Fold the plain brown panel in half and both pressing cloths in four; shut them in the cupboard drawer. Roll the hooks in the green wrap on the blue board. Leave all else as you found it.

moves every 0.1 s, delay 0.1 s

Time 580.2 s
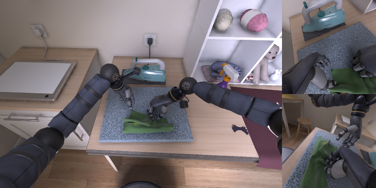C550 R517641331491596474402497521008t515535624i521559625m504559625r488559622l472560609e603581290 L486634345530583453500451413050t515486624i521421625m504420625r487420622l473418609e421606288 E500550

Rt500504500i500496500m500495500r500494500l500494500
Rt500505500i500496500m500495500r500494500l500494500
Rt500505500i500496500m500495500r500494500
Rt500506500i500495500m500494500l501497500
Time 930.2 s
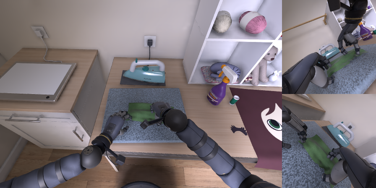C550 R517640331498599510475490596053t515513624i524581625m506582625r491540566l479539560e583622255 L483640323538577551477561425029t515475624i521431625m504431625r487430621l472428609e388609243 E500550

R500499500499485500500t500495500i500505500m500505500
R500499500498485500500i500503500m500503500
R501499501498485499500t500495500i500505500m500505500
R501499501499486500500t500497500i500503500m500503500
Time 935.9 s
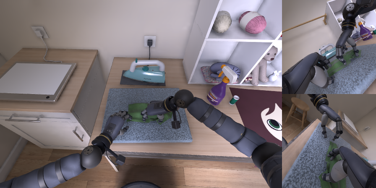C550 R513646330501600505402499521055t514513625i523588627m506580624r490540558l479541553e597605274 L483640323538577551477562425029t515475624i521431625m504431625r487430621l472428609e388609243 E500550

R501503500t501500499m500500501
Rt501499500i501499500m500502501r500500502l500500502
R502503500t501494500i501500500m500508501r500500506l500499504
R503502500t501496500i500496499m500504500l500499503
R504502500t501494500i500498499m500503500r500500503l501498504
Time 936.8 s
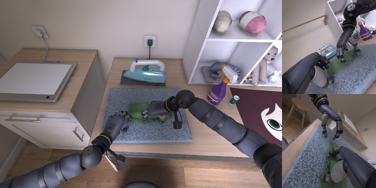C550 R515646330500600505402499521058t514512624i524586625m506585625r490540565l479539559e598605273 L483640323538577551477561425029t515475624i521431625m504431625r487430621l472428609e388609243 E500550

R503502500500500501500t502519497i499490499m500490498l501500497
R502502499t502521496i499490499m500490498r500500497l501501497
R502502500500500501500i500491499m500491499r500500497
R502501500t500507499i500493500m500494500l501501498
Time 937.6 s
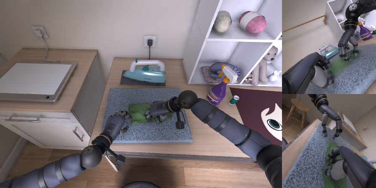C550 R516646330499600505402498521022t516533622i523571625m506569624r490540560l479540554e599604272 L483640323538577551477561425029t515475624i521431625m504431625r487430621l472428609e388609243 E500550

R503501500t500493502i501501501m500501501r500500506l500499505
R503501500t500498501
R503501499500500500500t501505499i499497499m500497499r500500501l500500501
Rt501512497i499493498m500493498r500500497l501501498
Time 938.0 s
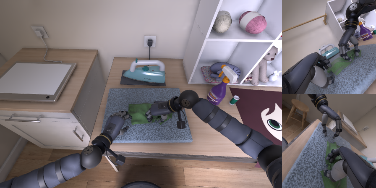C550 R517646330498600504402498521028t515528623i524572626m506571625r490540566l478539559e600604272 L483640323538577551477561425029t515475624i521431625m504431625r487430621l472428609e388609243 E500550

hold
R500501500t501506499i500497500r500500497l501501498
Rt500500501r500500497l500500498
Rt499495502i500501501m500501501l500500498
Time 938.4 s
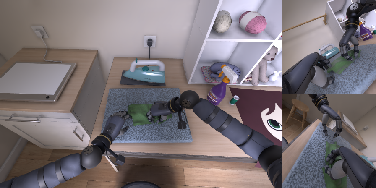C550 R518646329498600504402497521011t516539621i523566624m506564623r490540563l479540556e600604271 L483640323538577551477561425029t515475624i521431625m504431625r487430621l472428609e388609242 E500550

Rt499497501i500500501m500500501r500500497l500500498
R501501501l500501498
R501501502500500501500t500501500i500499500m500499500r500501499
Rt501508498i500495499m500495499
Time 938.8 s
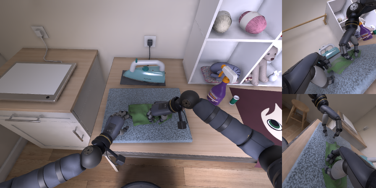C550 R518646329498600504402497521014t516536622i523566625m506565624r490540559l479540554e600604271 L483640323538577551477561425029t515475624i521431625m504431625r487430621l472428609e388609243 E500550

R500501502t502516494i499492497m499492497r500501499l500500499
R500501502500500501500t502519492i499489497m499490496
R500500502t501515494i499491498m500492497r499501498l500501498
hold
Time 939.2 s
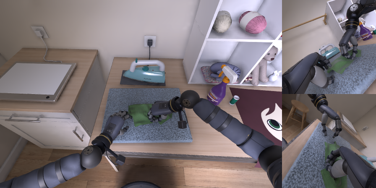C550 R518646330497600504402496521000t517549618i522559623m506558622r490541558l478541553e600604271 L483640323538577551477561425029t515475624i521431625m504431625r487430621l472428609e388609242 E500550

R500499501501500501500t500509496i499493498m500493498r500501498
Rt500511495i499492497m499492497r500501499
R500500501500500501500i499491497m499491497
R500500501500500501500r500501499
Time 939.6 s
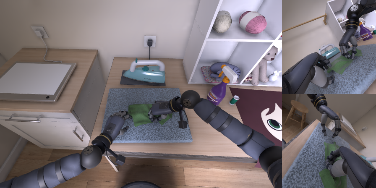C550 R518646330495600505402494521000t517550619i523558623m506557623r490542556l478542551e601604271 L483640323538577551477561425029t515475624i521431625m504431625r487430621l472428609e388609242 E500550

R500500500t501512495
R501500499500500501500i498490497m500492496
Rm500491496
R500500500500500501500t501512494
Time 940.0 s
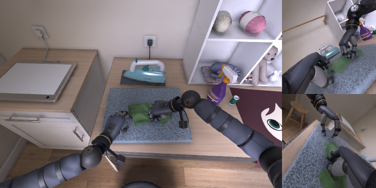C550 R518646331494600505403493521000t517551619i523558624m505556623r490543556l478542551e601604271 L483640323538577551477561425029t515475624i521431625m504431625r487430621l472428609e388609242 E500550

Rt501513494i498489496m500491496
Rt501514493m500491495
hold
Ri499488495m500490495
R500498500
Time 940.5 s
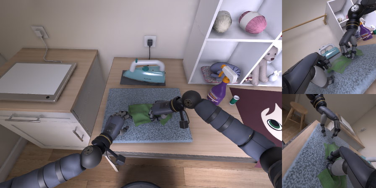C550 R518646331493600505403492521000t518551620i523558625m506555624r490543556l478542551e601604270 L483640323538577551477561425029t515475624i521431625m504431625r487430621l472428609e388609242 E500550

R500496500
R500494500
R500494500t500514493
R500495500
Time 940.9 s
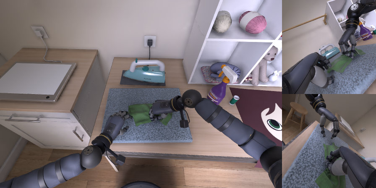C550 R518644331493600505403492521000t517552619i525557624m506549621r490543556l478542551e601604271 L483640323538577551477561425029t515475624i521431625m504431625r487430621l472428609e388609242 E500550

R500495500i497488496m500497499
Rt498490505i499499501m501505505r500497510l501497509
Rt498491505i499497500m501503504
Rt497493504i499495500m500501503
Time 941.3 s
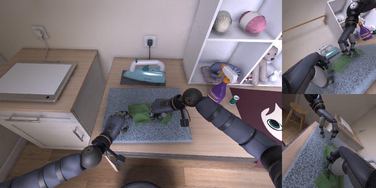C550 R518643331493600505403492521000t518550621i524558626m506549623r490540561l479540556e601603271 L483640323538577551477561425029t515475624i521431625m504431625r487430621l472428609e388609242 E500550

Rt497497503i499494500m500498502
R501498500t497488502i499500500m500509502
R504492499498504499500t498487501i499502499m500511501
R507486499496508499500t498494501i500495499m500504501
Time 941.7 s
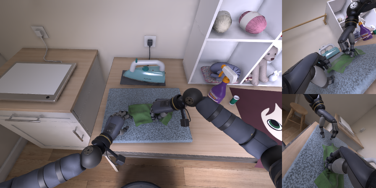C550 R518642331493600504403493522000t517545624i524557626m506551625r490540566l479539560e602603271 L483640323538577551477561425029t515475624i521431625m504431625r487430621l472428609e388609242 E500550

R508482499495509499500t499491500i500504499m500507500
R509482499495509499500t499495500i500503500m500504500
R514486497497511502500t500490499i500510499m500510500
R518490495499512505500t500498500i500502500m500502500
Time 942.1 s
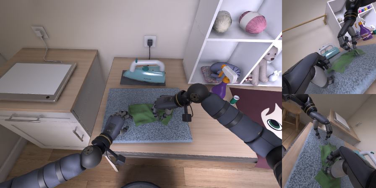C550 R522635330495600499407495535010t515534625i524560626m506560625r490540566l479539560e604601271 L483640323538577551477561425029t515475624i521431625m504431625r487430621l472428609e388609242 E500550

R520492494500513506500t500493500i500507500m500507500
R520492494500513507500t500496500i500503500m500503500
R520493494500513507500t500493500i500507500m500507500
R519493494500514507500t500497500i500502500m500502500
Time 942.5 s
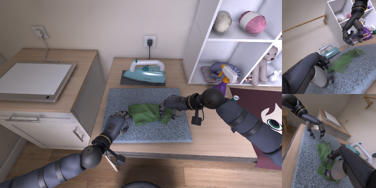C550 R531631327484599501418486555025t515527625i524567625m506567625r490540566l479539560e614598259 L483640323538577551477561425029t515475624i521431625m504431625r487430621l472428609e388609242 E500550

R519492494500514507500t500495500i500505500m500505500
R520492494500513507500t500497500i500503500m500503500
R520493494500513507500t500495500i500505500m500505500
R518493494500513506500
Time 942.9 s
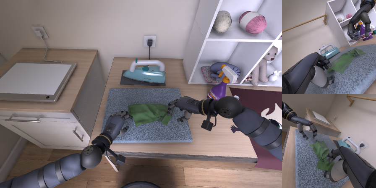C550 R538628325475597505430479568033t515523625i524571625m506571625r490540566l479539560e620594250 L483640323538577551477561425029t515475624i521431625m504431625r487430621l472428609e388609243 E500550

R511496496500508503500
Ri500501500
R500500500500500500500
hold
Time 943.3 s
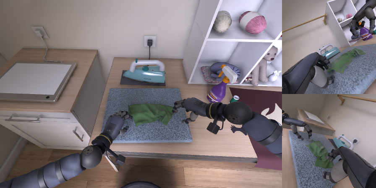C550 R542626324472596507438476575039t515520625i524574626m506574625r490540566l479539560e624590243 L483640323538577551477561425029t515475624i521431625m504431625r487430621l472428609e388609242 E500550

R499500500500499500500
R493503502501494498500
R487506505502490495500t500501500i500499500m500499500
R484506506502487493500
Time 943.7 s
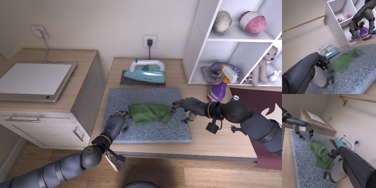C550 R540627324473596507434476571039t515520625i524574626m506574625r490540566l479539560e623591245 L483640323538577551477562425029t515475624i521431625m504431625r487430621l472428609e388609243 E500550

R483506506502487493500t500502500
R484506505503487494500t500501500i500499500m500499500
R484506505503487494500t500501500
R484507505503487494500i500499500m500499500
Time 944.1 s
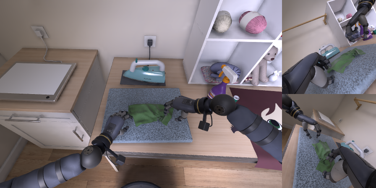C550 R534630327482598506419481556036t515521625i524573625m506573625r490540566l479539560e618595254 L483640323538577551477561425029t515475624i521431625m504431625r487430621l472428609e388609242 E500550

R484507505502487494500t500501500
R484507505502487494500i500499500m500499500
R485506505503488494500
R488509503504489495500
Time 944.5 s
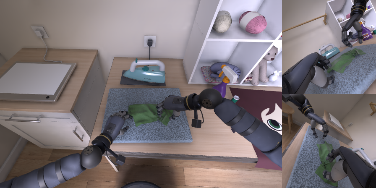C550 R527633329490599506409488539035t515522625i524572625m506572625r490540566l479539560e612598263 L483640323538577551477561425029t515475624i521431625m504431625r487430621l472428609e388609242 E500550

R491511502505490495500t500502500i500499500
R492512503505491495500t500501500
R492512503505491496500
R492512502506491496500
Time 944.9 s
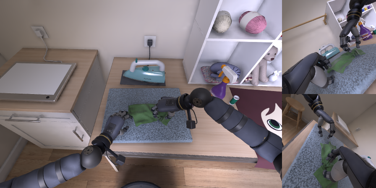C550 R523638331496599512403493524033t515523625i524571625m506572625r490540566l479539560e607600268 L483640323538577551477561425029t515475624i521431625m504431625r487430621l472428609e388609243 E500550

R493511502506492496500m500499500
R496509501
R499507500
R500506500
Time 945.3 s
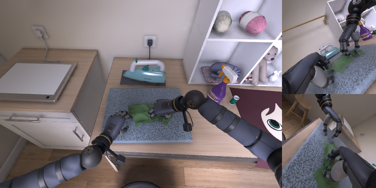C550 R521642331499598518401496515032t515523625i524571625m506571625r490540566l479539560e605601270 L483640323538577551477561425029t515475624i521431625m504431625r487430621l472428609e388609242 E500550

R500505500
R500505500
R500505500
hold
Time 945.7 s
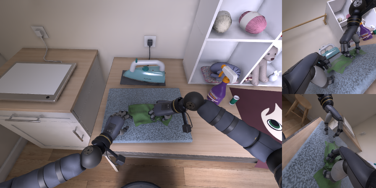C550 R521645331499598518401496515032t515523625i524571625m506571625r490540566l479539560e604602269 L483640323538577551477561425029t515475624i521431625m504431625r487430621l472428609e388609242 E500550

R500501499500499500500
hold
R501500500500500500500
hold
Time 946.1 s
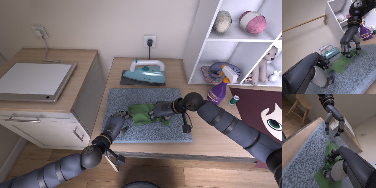C550 R521645331498598518401496514032t515523625i524571625m506571625r490540566l479539560e604602269 L483640323538577551477561425029t515475624i521431625m504431625r487430621l472428609e388609242 E500550

R500500500
Rt500502500i500498500m500498500
R500500500500500501500t500507498i500497499m500497499l500500499
R500500500t501514497i499493499m500494498r500500498l500500497
R500500500500500502500t502521494i499490498m500491497r500500497
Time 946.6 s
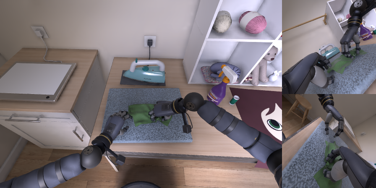C550 R521645331498598518401495514026t515527624i524568625m506568625r490540566l479539559e604602269 L483640323538577551477561425029t515475624i521431625m504431625r487430621l472428609e388609242 E500550

Rt502521493i499489497m500490496r500500497l501500497
R500500500501500502500t501515495i499491498m500491498r500500497l501501497
R500500500501500502500r500500497
R500500500500500502500t500508497i499494498m500494499r500500497l500500498
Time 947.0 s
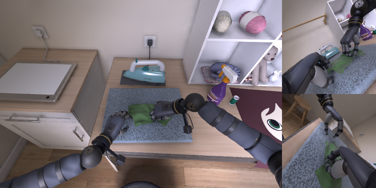C550 R521645331495598518401492514000t517544619i523560624m506559622r490540562l479540555e605603268 L483640323538577551477561425029t515475624i521431625m504431625r487430621l472428609e388609242 E500550

R500500500500500502500t500509497i499492498m499494498r500500497l500500498
R500500500500500502500l500500498
R500500500500500502500t501510497m500493498r500501498l500501498
Rt501511496i499491497m500493498
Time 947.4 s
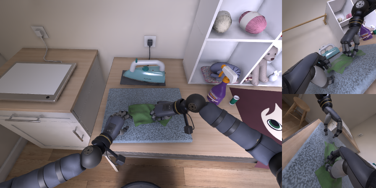C550 R521645331492598518402489514000t517544620i523559624m505558623r490540558l479540553e605603267 L483640323538577551477561425029t515475624i521431625m504431625r487430621l472428609e388609242 E500550

R500500500501500502500t501512495i499490497m500492497r500501499l500501499
R500500500501500503500t501513495i499489497r499501499l500501499
R500501499500500503500t501514494m500492496
R500500500500500503500t501515493i498489496m499491496r500501499
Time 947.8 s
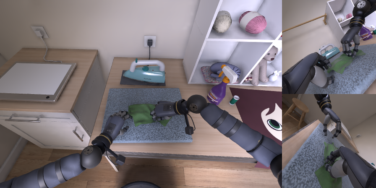C550 R520645331488597519402485514000t517544621i523558625m506557623r490541557l478541551e606603266 L483640323538577551477561425029t515475624i521431625m504431625r487430621l472428609e388609243 E500550

R500500500501500503500t501516493r500502499
R500501500501500504500m499491496
R500501500500500504500i499488495m500491496
R501500500500500503500i499488496
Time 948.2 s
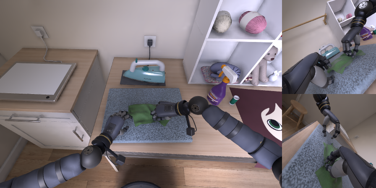C550 R520645331484597520403481514000t516544621i523558625m505557624r490543556l478541551e606603264 L483640323538577551477561425029t515475624i521431625m504431625r487430621l472428609e388609242 E500550

R501500500501500503500
Rm500491496
Rt501516493
Ri498489496
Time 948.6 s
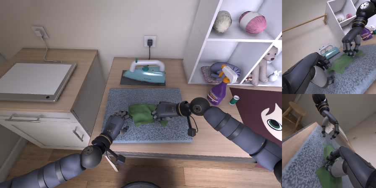C550 R520645332480596521404477514000t517544621i524556625m506556624r490543556l478541551e607604263 L483640323538577551477561425029t515475624i521431625m504431625r487430621l472428609e388609243 E500550

Rm499491496
Rt501517493m499490496
R500499500
R500497500t501517492
R500496500t501518492i497488496m499489495
R500496501
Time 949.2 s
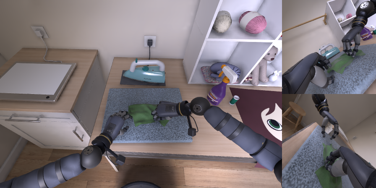C550 R520645331481596521404477514000t517545622i524556625m506556625r490543556l478541551e607603263 L483640323538577551477561425029t515475624i521431625m504431625r487430621l472428609e388609242 E500550

R500496501i497488495
R500495500i497488495
R500495500t502519491
R500496500
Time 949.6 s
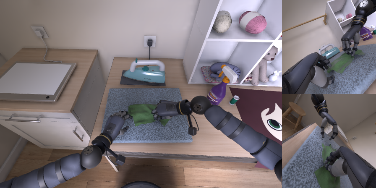C550 R520643331481596521404477514000t516544622i523556625m505555625r490543556l478541551e607603263 L483640323538577551477561425029t515475624i521431625m504431625r487430621l472428609e388609242 E500550

R500497500
hold
hold
hold
R500497501498500499500
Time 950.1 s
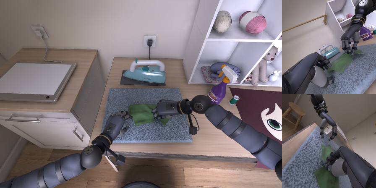C550 R520642332481596521404477514000t516544622i523556625m505555625r490543556l478541551e607602264 L483640323538577551477561425029t515475624i521431625m504431625r487430621l472428609e388609242 E500550

R500494501497500498500
R500493501497499497500
R500493500498499497500
R500492500498500498500
